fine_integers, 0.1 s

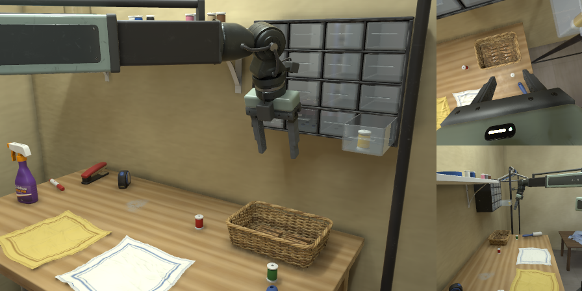R 178 -738 1107, 23 -23 -95, -70 -71 0, 70. Camera -641 -434 1363, 94 -19 -27, -20 -98 0
17829,-73811,110679,27585,-11277,4549,6972

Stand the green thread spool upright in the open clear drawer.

17807,-73799,107956,27505,-11241,4751,6972
